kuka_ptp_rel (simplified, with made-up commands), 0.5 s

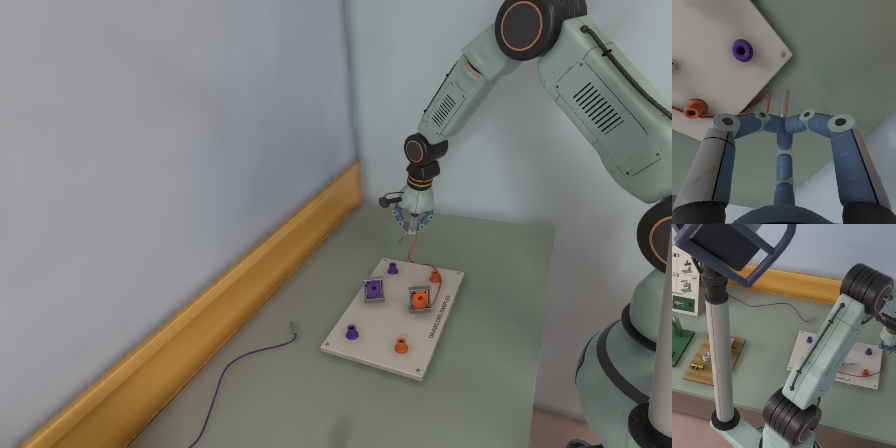R joints 3 33 102 -2 24 48, 549 -30 894, 24 -3 -97, 64 -75 18, 0, tips 0 -7 133, 6 5 133, -6 4 134. Torso joints 283. Base. Camera -137 689 1460, 72 -51 -47, -62 -78 -10

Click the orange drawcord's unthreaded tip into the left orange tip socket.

PTP_REL {A1 3.33, A2 -10.39, A3 18.93, A4 4.11, A5 -9.82, A6 -26.33}
SET_thumb({thumb_x 0.0, thumb_y -5.0, thumb_z 5.0})
SET_index({index_x 6.0, index_y 4.0, index_z 8.0})
SET_middle({middle_x -6.0, middle_y 3.0, middle_z 8.0})
